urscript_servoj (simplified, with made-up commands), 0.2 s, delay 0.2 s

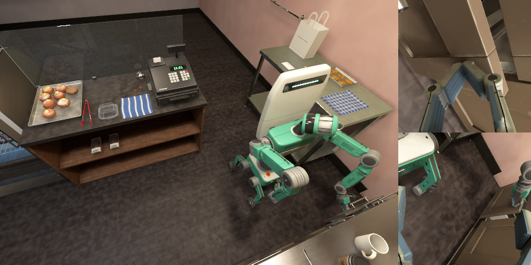R joints 127 5 2 131 76 -53 -41, 295 -111 607, -20 84 -51, 71 48 51, 116. L joints 99 20 9 95 -4 43 -119, 599 369 412, 74 4 -67, 66 -19 72, 0. Torso joints 13. Base. Camera 492 -960 1921, -55 25 -80, 35 93 4
right: servoj([2.2124, 0.0932, 0.0368, 2.2926, 1.3313, -0.9298, -0.7100])
right: rq_move(0)
left: servoj([1.7209, 0.3510, 0.1623, 1.6555, -0.0760, 0.7491, -2.0816])
left: rq_move(255)
set_torso([0.013])
set_base([0.000, 0.000, 0.0000])

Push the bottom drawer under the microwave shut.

right: servoj([2.2107, 0.0936, 0.0370, 2.2920, 1.3315, -0.9294, -0.7115])
left: servoj([1.7005, 0.3246, 0.1699, 1.5439, -0.0614, 0.6639, -2.0729])
